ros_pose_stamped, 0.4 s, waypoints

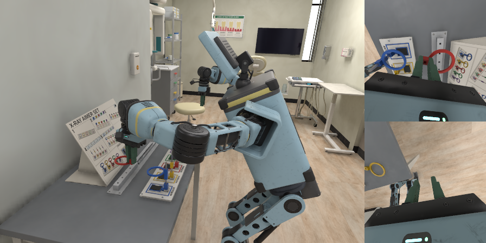R 387 -393 173, 0 0 -100, 1 -100 0, 30. L 495 399 136, 2 1 -100, 97 -22 1, 13. Base. Camera 66 1166 605, 27 -90 -33, -96 -29 3
right_pose: {position: {x: 0.3875, y: -0.3927, z: 0.1729}, orientation: {x: -1.000, y: -0.003, z: -0.002, w: 0.002}}
right_gripper: {position: 0.0300}
left_pose: {position: {x: 0.4948, y: 0.3991, z: 0.1355}, orientation: {x: 0.782, y: 0.623, z: 0.010, w: 0.001}}
left_gripper: {position: 0.0130}
base: {forward: 0.0000, left: 0.0000, turn_left: 0.000}

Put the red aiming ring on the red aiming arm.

right_pose: {position: {x: 0.3872, y: -0.3928, z: 0.1723}, orientation: {x: -1.000, y: -0.003, z: -0.001, w: 0.002}}
left_pose: {position: {x: 0.4240, y: 0.2865, z: 0.1920}, orientation: {x: 0.716, y: 0.698, z: 0.005, w: -0.001}}
left_gripper: {position: 0.0000}
